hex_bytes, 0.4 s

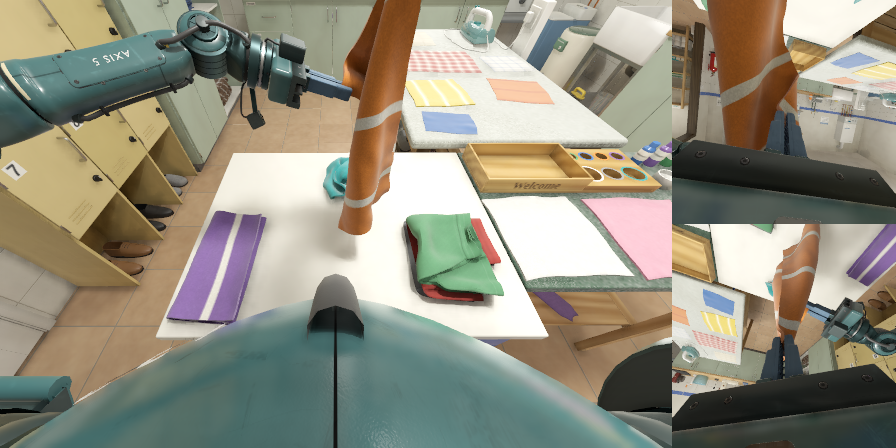R 84 5 371, -7 87 48, -84 21 -50, 4. L 12 187 436, 93 34 14, -13 -6 99, 3. Base. Head 0 52. Camera 1334, 0 78 62, 100 0 0

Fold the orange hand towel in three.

82C7C08897DD7CD562FFF7C38026B28258E585EFFB800800800800800
